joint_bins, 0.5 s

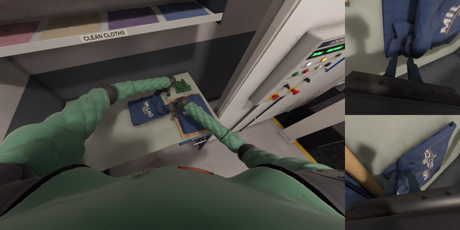R joints 20 23 -47 98 52 -61 27, 667 52 852, 15 63 -76, -30 76 57, 24. L joints 60 16 -91 63 39 -97 71, 877 141 848, 11 63 -77, -30 76 58, 24. Torso joints 920. Base. Head 0 58. Camera 135 -1 1663, 52 0 -85, 0 -100 0

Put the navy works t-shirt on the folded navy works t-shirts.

130 135 133 132 137 124 125 111 131 117 127 118 131 127 127 112 128 128 128 128 128 128
